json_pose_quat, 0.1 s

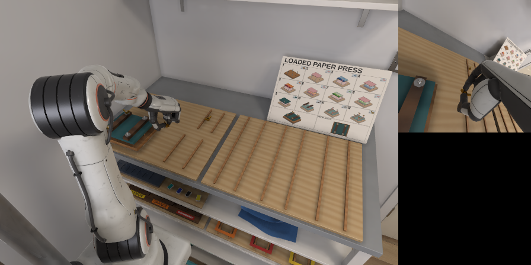R 546 187 84, 3 -2 -100, 92 -39 4, 2, tips 25 49 155, 26 80 157, 9 64 90, -14 60 80, -31 59 73. Base. Camera -103 -316 742, 66 36 -66, 44 -90 -5
{"arm": {"position": [0.546, 0.187, 0.084], "rotation": [0.018, 0.835, 0.550, 0.008], "gripper": 0.002, "thumb": [0.025, 0.049, 0.155], "index": [0.026, 0.080, 0.157], "middle": [0.009, 0.064, 0.090], "ring": [-0.014, 0.060, 0.080], "little": [-0.031, 0.059, 0.073]}, "base": [0.000, 0.000, 0.000]}

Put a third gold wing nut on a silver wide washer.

{"arm": {"position": [0.513, 0.227, 0.094], "rotation": [0.012, 0.844, 0.536, 0.001], "gripper": 0.000, "thumb": [0.025, 0.055, 0.152], "index": [0.027, 0.074, 0.154], "ring": [-0.014, 0.060, 0.079], "little": [-0.030, 0.059, 0.073]}}
